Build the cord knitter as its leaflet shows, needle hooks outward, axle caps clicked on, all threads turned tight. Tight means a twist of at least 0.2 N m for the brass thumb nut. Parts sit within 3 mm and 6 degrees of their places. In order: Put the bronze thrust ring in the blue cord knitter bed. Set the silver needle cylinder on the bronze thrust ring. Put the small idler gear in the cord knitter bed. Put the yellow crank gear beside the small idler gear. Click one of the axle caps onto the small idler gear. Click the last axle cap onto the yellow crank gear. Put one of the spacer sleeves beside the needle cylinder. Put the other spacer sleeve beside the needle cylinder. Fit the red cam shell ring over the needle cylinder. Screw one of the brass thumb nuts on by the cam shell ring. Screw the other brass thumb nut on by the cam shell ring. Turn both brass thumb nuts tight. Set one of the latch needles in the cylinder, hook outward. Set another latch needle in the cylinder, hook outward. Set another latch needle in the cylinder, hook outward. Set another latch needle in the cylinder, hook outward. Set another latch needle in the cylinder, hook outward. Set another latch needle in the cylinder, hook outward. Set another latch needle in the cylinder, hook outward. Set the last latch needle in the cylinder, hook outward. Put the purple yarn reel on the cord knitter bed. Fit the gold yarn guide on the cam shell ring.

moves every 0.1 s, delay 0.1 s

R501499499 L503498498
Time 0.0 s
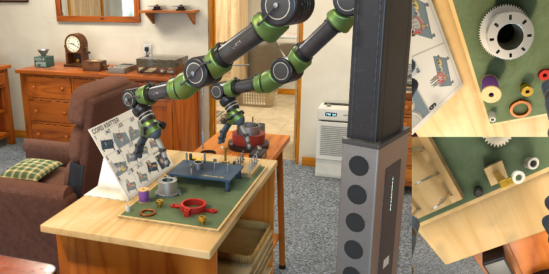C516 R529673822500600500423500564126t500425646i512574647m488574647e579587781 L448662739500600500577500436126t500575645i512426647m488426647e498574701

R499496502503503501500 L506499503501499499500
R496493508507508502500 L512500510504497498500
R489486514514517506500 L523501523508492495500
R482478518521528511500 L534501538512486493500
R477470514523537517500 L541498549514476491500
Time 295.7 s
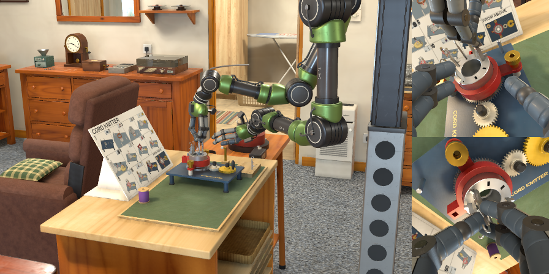C516 R490654780496595470565480426000t500497642i512508648m488504646e589609779 L512656772414541530548545575052t500535646i512466647m488466647e593616666

R501490500
R501491500
Rt500501500i500495498
Rt500500501m500499500
hold
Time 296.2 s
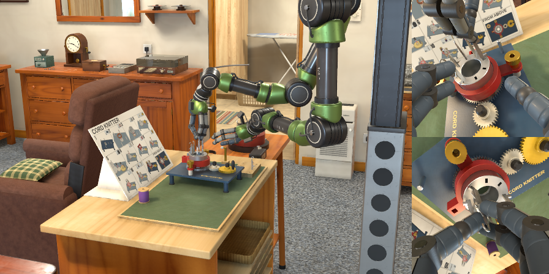C516 R490652780496595470565479426000t500496643i512508648m488504646e589609779 L512656772414541530548545575052t500535646i512466647m488466647e593616666

Rt500501500
hold
hold
hold
R501502500502499503500
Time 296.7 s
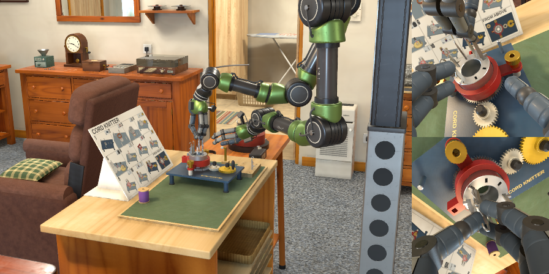C516 R490652780496595470565479426000t500496643i512508648m488504646e589609779 L512656772414541530548545575052t500535646i512466647m488466647e593616666

R501505500503499505500
R502507500504499505500
R501507500
R501506500
R501507500t500500501
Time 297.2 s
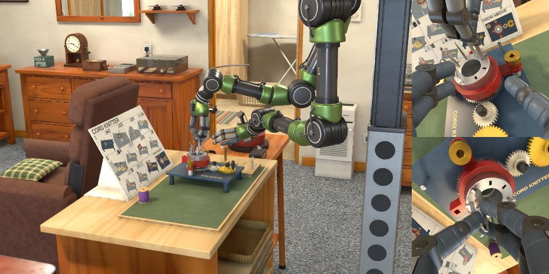C516 R490654780492596473566485426000t500496643i512508648m488504646e592610779 L512656772414541530548545575052t500535646i512466647m488466647e593616666

hold
hold
hold
R501500500t500501499
R501496500m500498499
R501492499t500502498i500494498
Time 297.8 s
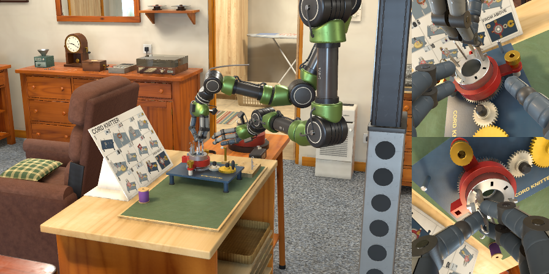C516 R490654781492596473566485426000t500496643i512508648m488505646e592610779 L512656772414541530548545575052t500535646i512466647m488466647e593616666

R501490499 L501499500
R501490499t500503499m500498499
Rt500502500i500495499
Rt500500501m500500499
hold
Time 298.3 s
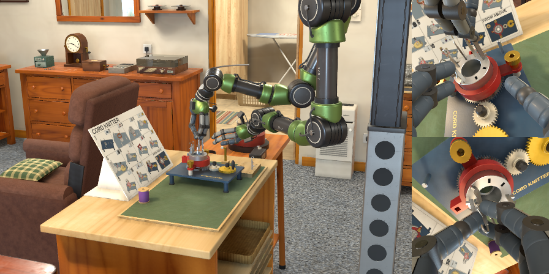C516 R490652780492596473566485426000t500495644i512508648m488504646e591610779 L512656772414541530548545575052t500535646i512466647m488466647e593616666

hold
Rt500501499m500499500
hold
hold
R500500499
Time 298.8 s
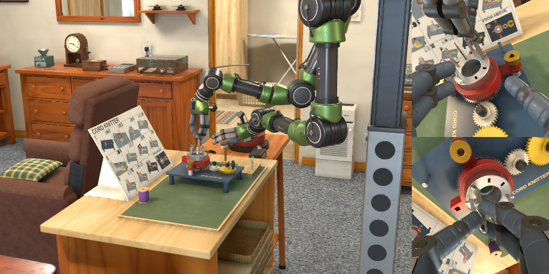C516 R490652780492596473566485426000t500494644i512507648m488504646e591610779 L512656772414541530548545575052t500535646i512466647m488466647e593616666

hold
hold
hold
hold
hold
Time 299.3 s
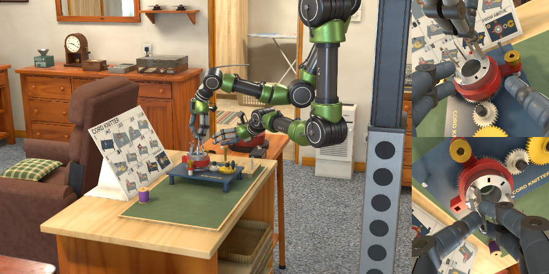C516 R490652780492596473566485426000t500494644i512507648m488504646e591610779 L512656772414541530548545575052t500535646i512466647m488466647e593616666

R501502499502499504500
R502505498504498507500
R502507498505498507500
R502507499
R501507499
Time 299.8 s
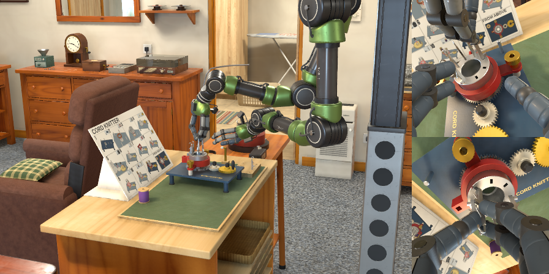C516 R490653780487596477568492427000t500494644i512507648m488504646e594611778 L512656772414541530548545575052t500535646i512466647m488466647e593616666

R501507500
hold
R501505500
hold
Rt500502499
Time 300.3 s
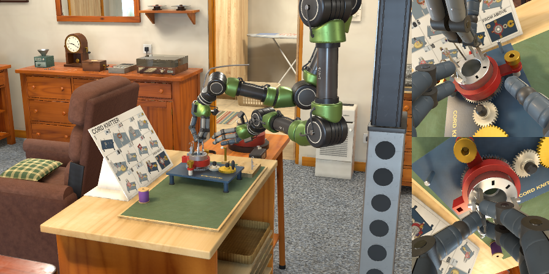C516 R490654780486596478568493427000t500495644i512507648m488504646e595611778 L512656772414541530548545575052t500535646i512466647m488466647e593616666

Rt500503499m500498499
hold
R501503500t500503499
R502500500
R502496499t500503499
R502493499
R501490499
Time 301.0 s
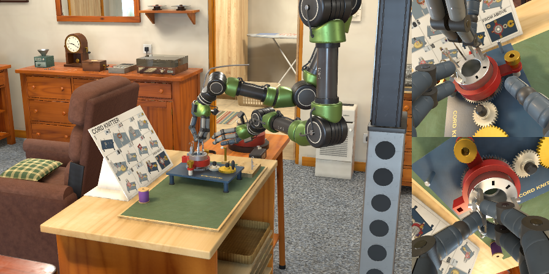C516 R490654780486596478568493427000t500495644i512508648m488504646e595611778 L512656772414541530548545575052t500535646i512466647m488466647e593616666

hold
R501493500
hold
hold
hold
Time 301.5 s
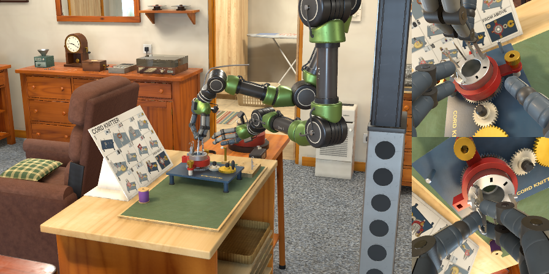C516 R490652780486596478568493427000t500495644i512508648m488504646e595611778 L512656772414541530548545575052t500535646i512466647m488466647e593616666

hold
R500503500
R499506500
R499508500
R500508500
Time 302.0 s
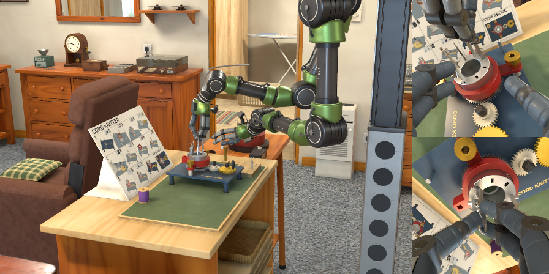C516 R490653780486596477568493427000t500495644i512508648m488504646e595611778 L512656772414541530548545575052t500535646i512466647m488466647e593616666

R500507500t500502499m500499500
R501507500t500501500
hold
Rm500499500
Rm500499499
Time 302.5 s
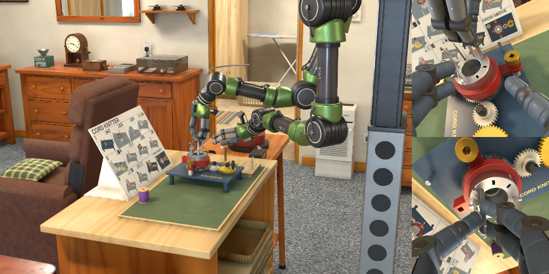C516 R489655780485596478568493427000t500495644i512508648m488504646e595611778 L512656772414541530548545575052t500535646i512466647m488466647e593616666

Rt500502499
Rt500503499m500498499
Rt500504499i500495498
hold
R501501499
R501498499
R501494499
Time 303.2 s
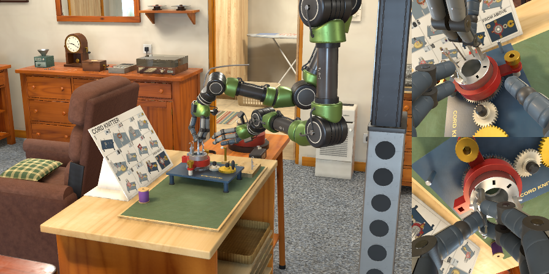C516 R489654780486596478568493427000t500496644i512508648m488504646e595611778 L512656772414541530548545575052t500535646i512466647m488466647e593616666

R501491499
R501490499
Rt500503498
Rt500501499i500495498m500499499
hold
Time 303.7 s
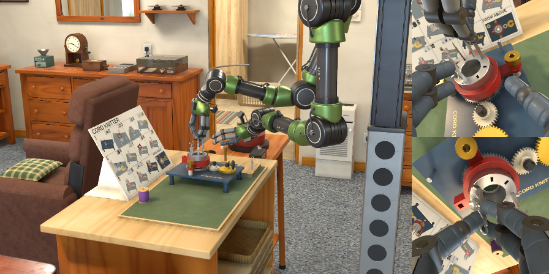C516 R489652780486596478568493427000t500495644i512508648m488504646e594611778 L512656772414541530548545575052t500535646i512466647m488466647e593616666

R501499500
hold
hold
R502499500500503501500 L502500498499502500500
R503498500500507501500 L503500495499505500500
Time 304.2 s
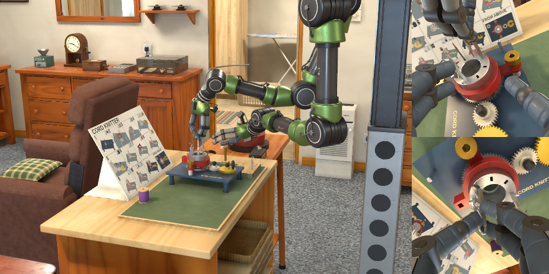C516 R489652780486596478568493427000t500495644i512508648m488504645e595611778 L512656772414541530548545575052t500535646i512466647m488466647e593616666

R505496499500514501500 L504500491500510500500
R507495498500520501500 L505500487500514500500
R509495498501526501500 L506499484500517500500
R510497497501530501500 L506499482500519500500
R510498496502532501500 L505499483500518500500
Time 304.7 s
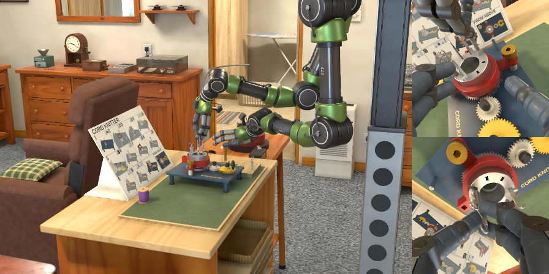C516 R492651780479596482547494412000t500495644i512507648m488504645e596612776 L514656768421542544560546565052t500535646i512466647m488466647e597615661

R510500496502533501500 L504499485501516501500
R509502496501531501500 L503498489501513501500
R508502496501527501500 L503499493501509501500
R506502496501521501500 L502498496
R505502497501515500500m500499500
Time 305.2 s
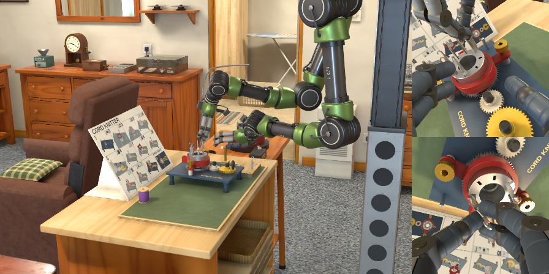C516 R494651779473596492512496401000t500495644i512507648m488504645e596611774 L515656764429541557570546555052t500535646i512466647m488466647e601615660

L501499499500501500500
hold
hold
Rt500502499
hold
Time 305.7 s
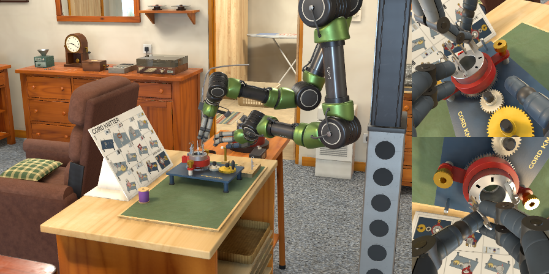C516 R495652778473596496502496400000t500495644i512507648m488504646e595611773 L515656763429541558571545554052t500535646i512466647m488466647e602615660

hold
Rt500503499
hold
Rm500498499 L501500501
hold
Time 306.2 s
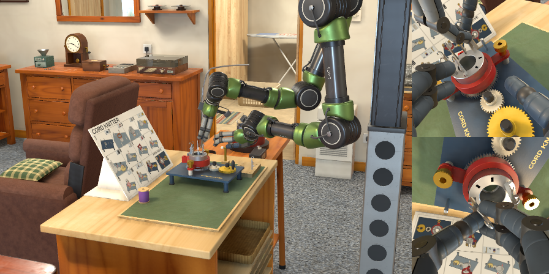C516 R495652778473596496502496400000t500496643i512507648m488504646e595611773 L515656764429541558571545554052t500535646i512466647m488466647e602615660

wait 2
R501499500497500498500 L501499500
R500498501493499495500t500503499
R499498502489498492500
R498499503486497489500
R498501504484497487500
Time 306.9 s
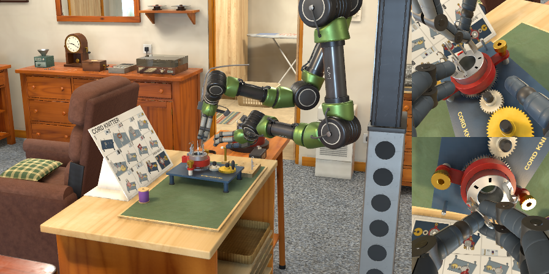C516 R495652778477597491503491400000t500496644i512507648m488504646e593610774 L515656764429541558571545554052t500535646i512466647m488466647e602615660

R498501504484496487500
R499501503486497489500
R499501502489497492500
hold
R501499500
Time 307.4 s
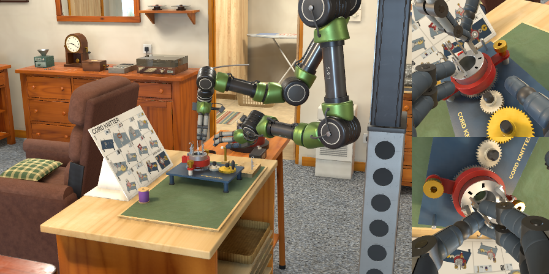C516 R494652779492595471504471404000t500496644i512507648m488504646e585607777 L515656764429541558571545554052t500535646i512466647m488466647e602615660

R501499500499500499500
hold
hold
hold
R502503501
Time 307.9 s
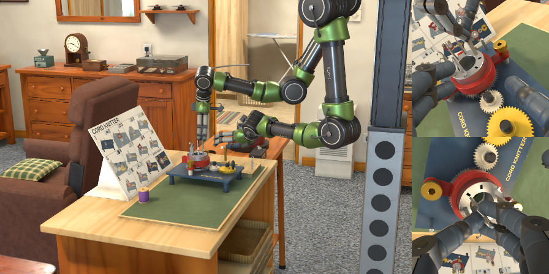C516 R494652779495595468504468405000t500496644i512507648m488504646e583606778 L515656764429541558571545554052t500535646i512466647m488466647e602615660

R502507501
R503509501
R502508500
R502507500
R501506500
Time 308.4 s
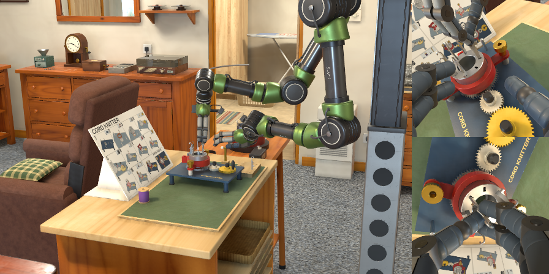C516 R494655779495595468504468405000t500496644i512507648m488504646e584606778 L515656764429541558571545554052t500535646i512466647m488466647e602615660

R501504500
R501502500
hold
hold
hold
R501504499500496500500
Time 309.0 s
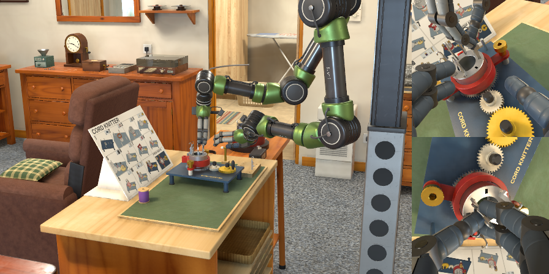C516 R494656779495595468504468405000t500496644i512507648m488504646e584606778 L515656764429541558571545554052t500535646i512466647m488466647e602615660

R500509499500492500500
R500513499500489500500
R500514499500488500500
R500511499
R500508500500494500500
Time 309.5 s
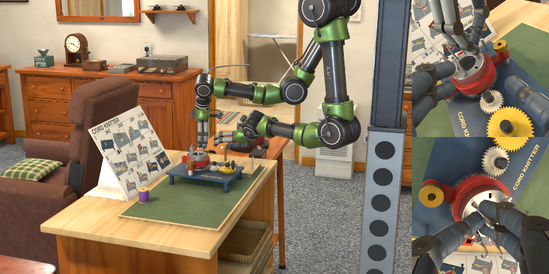C516 R494660779498595468514468406000t500496644i512507648m488504646e584606778 L515656764429541558571545554052t500535646i512466647m488466647e602615660

R500504500500494501500
R499502501500491501500
R498501501500489500500
R497500502500487500500
R497500502500487500500t500500501i500494498
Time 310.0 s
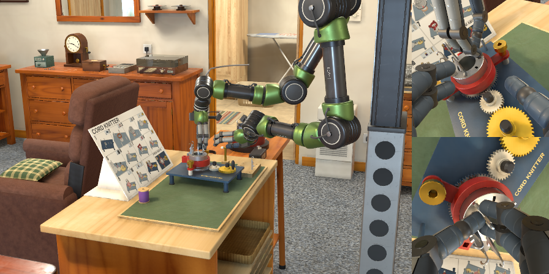C516 R494662779503595468526468409000t500496643i512508648m488504646e583606778 L515656764429541558571546554052t500535646i512466647m488466647e602615660

R496499502500486501500t500499501m500499500
R496499502500486501500
R496499501501486500500t500501499
R497500501500487500500t500500499i500496498
R497500500500487500500i500497499
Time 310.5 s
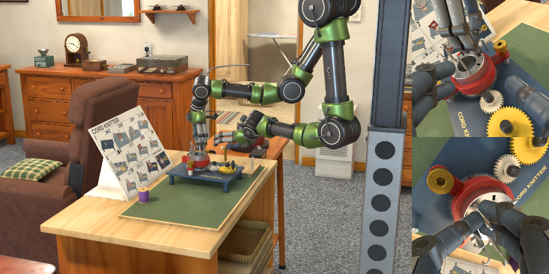C516 R492662780508595469541469414000t500495644i512507648m488504646e582605779 L515656764429541558571545554052t500535646i512466647m488466647e602615660

Rt500500501i500499500m500499500
Rt500499501i500501500m500501500
Rt500498501i500502500m500503500
Rt500496500i500503499m500504500
Rt500495500i500504499m500505500
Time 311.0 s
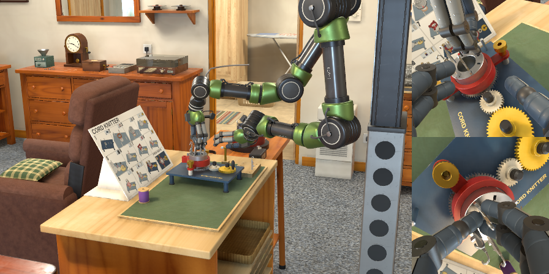C516 R491662780511595470549468419000t500493645i512510648m488506646e580604779 L515656764429541558571545554052t500535646i512466647m488466647e602615660

R501499500t500493500i500507499m500507500
Ri500505499
Ri500502499
hold
Rt500499501i500499500
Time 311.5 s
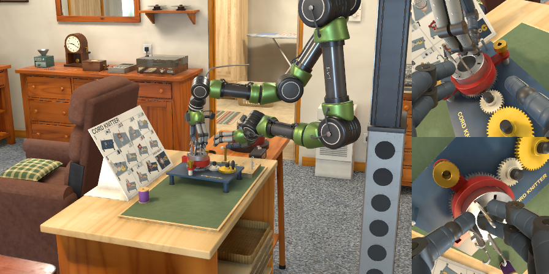C516 R491662780511595470549468419011t500486645i512515647m488513646e580604779 L515656764429541558571545554052t500535646i512466647m488466647e602615660

hold
hold
hold
hold
hold
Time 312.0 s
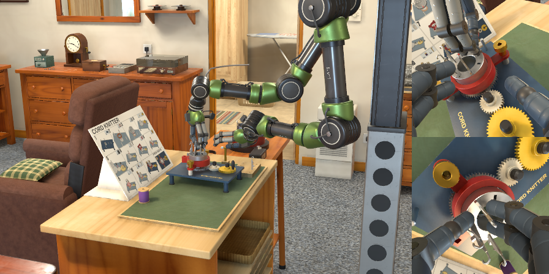C516 R491662780511595470549468419012t500485646i512514647m488513646e580604779 L515656764429541558571545554052t500535646i512466647m488466647e602615660

hold
hold
R501492500 L493501495500495496500
R501486500 L483503490501489492500
R501480500 L467506481502479485500
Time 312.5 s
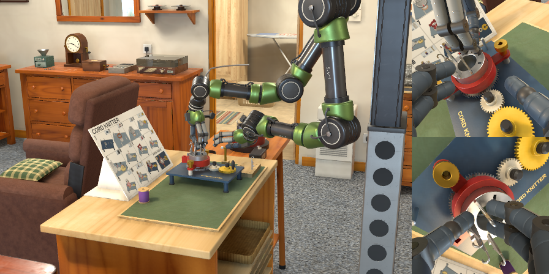C516 R491661780511595470549468419012t500485646i512514647m488513646e580604779 L514656763429542557570544556052t500535646i512466647m488466647e602615660

R501478500 L453509473504471479500
R501477500500499500500 L440512465506463473500
R501476500 L431513460508458470500
R501476499 L426514457510454468500
R500478498499500500500t500499500i500501500m500502501 L423514455511453467500
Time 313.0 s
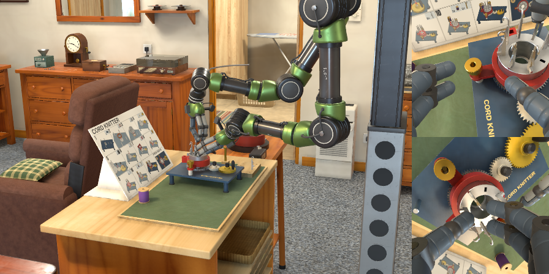C516 R491653780511595470549469419012t500485646i512514647m488513646e580604779 L493661751427562529551521584052t500535646i512466647m488466647e596616668

R498485492494501503500 L422514455512452466500
R496493484486502506500m500501500 L422514454513451465500
R494499472472505511500 L421514453513450464500
R494499462459509515500 L422514454513450463500
R498495463450514517500 L425513456512452462500
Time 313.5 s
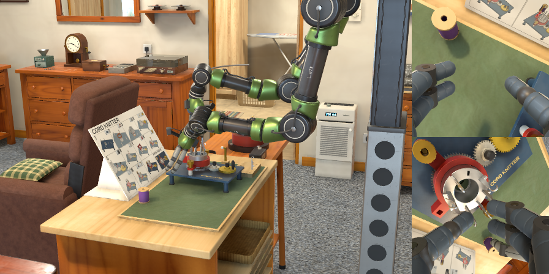C516 R489649772501586449550456426014t500484646i512515647m488514646e583606781 L460668732458591500486493599052t500535646i512466647m488466647e567613682

R503488470446518517500 L432512460510456463500
R512483485444522515500 L449514469506466468500
R521480498444526513500 L467515480502477474500
R532482512445529509500 L485512489500488484500
R541485522445530506500
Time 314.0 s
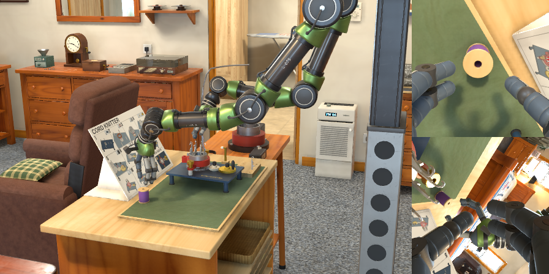C516 R491644764471537412546425453014t500484646i512515647m488515646e597612784 L442674721497600498444500583052t500535646i512466647m488466647e538600686

R550490529446531503500 L501502498
R556495531446532500500
R560502529446531496500 L502500500500500500500
R561507525445530493500
R560512520445528491500
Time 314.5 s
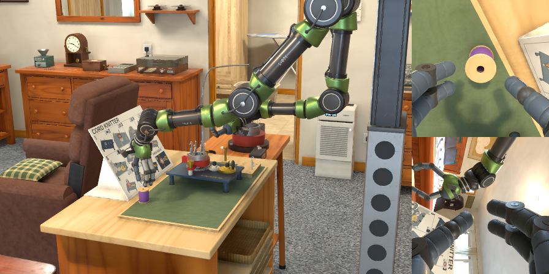C516 R509639775436476427537407498014t500484646i512515647m488515646e624617778 L441675720502600497442503582052t500535646i512466647m488466647e532596687

R559516516444526489500 L500499500
R556521513444523487500
R553525512443521486500
R550530511443519485500
R548536509443517484500 L501499500
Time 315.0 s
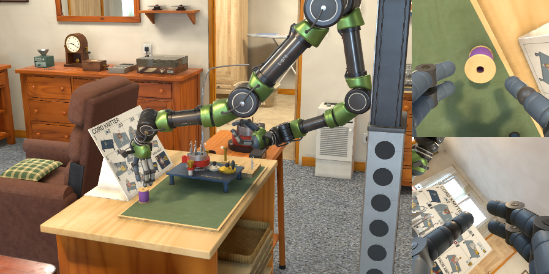C516 R532647782412454487531425558014t500484646i512515647m488515646e650613764 L441675720502600497442503582052t500535646i512466647m488466647e531595687

R547542508443516483500
R547548507444515483500
R547552505445514482500
R545554504447512483500
R538547502456510485500
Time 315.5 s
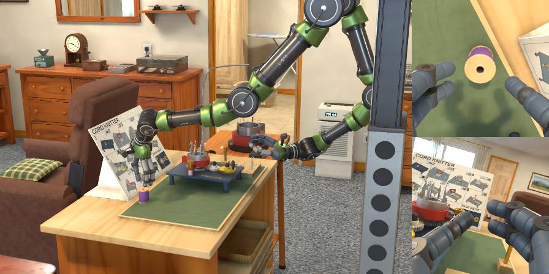C516 R547663786406479528533470589014t500484646i512515647m488515646e661609762 L441675720502600497442503582052t500535646i512466647m488466647e531595687

R529538501467507489500
R518529500481505493500
R509524500
R503522500
R501521500499500500500
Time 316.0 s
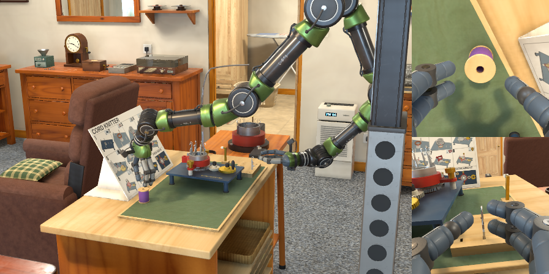C516 R556678786408503539539499592014t500484646i512515647m488515646e666607766 L441675720502600497442503582052t500535646i512466647m488466647e531595687

R501515500
hold
R501503500
hold
hold
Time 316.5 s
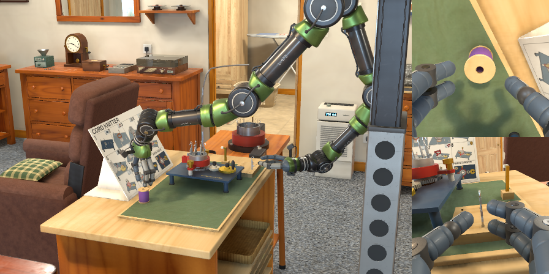C516 R556683786408503539539500592014t500484646i512515647m488515646e661609767 L441675720502600497442503582052t500535646i512466647m488466647e531595687

hold
R495500502
R489501504
R483502507
R480503508
R482503508
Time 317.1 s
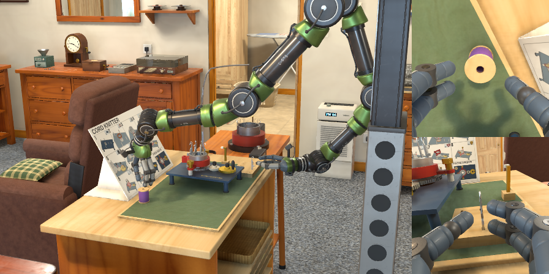C516 R553683788408503539539500592014t500484646i512515647m488515646e657611767 L441675720502600497442503582052t500535646i512466647m488466647e531595687

R484502507
R489501505
R493500504
R496500502
hold
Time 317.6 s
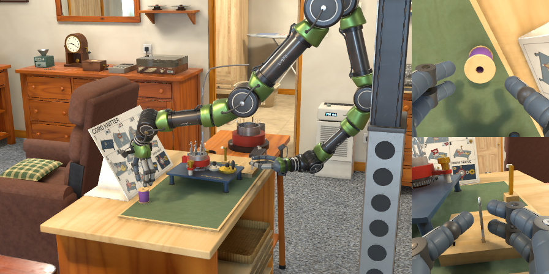C516 R548684790408503539539500592014t500484646i512515647m488515646e654612767 L441675720502600497442503582052t500535646i512466647m488466647e531595687

R500500500
Rt500505500i500495500m500496500
Rt500506500
Rt500506500i500495500m500496500
Rt500506500i500494500m500495500
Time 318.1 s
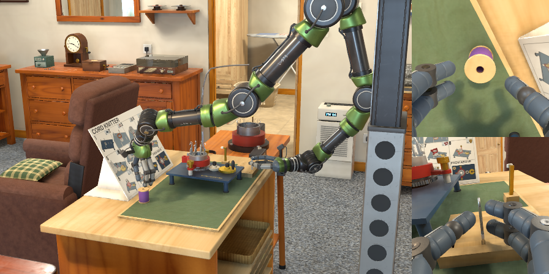C516 R547684790408503539539500592008t500488646i512512647m488512646e653612768 L441675720502600497442503582052t500535646i512466647m488466647e531595687

Rt500506500i500494500
Rt500502499i500494499m500495500
Rt500503498i500498498m500498499
Rt500507496i500496497m500496498
Rm500497498
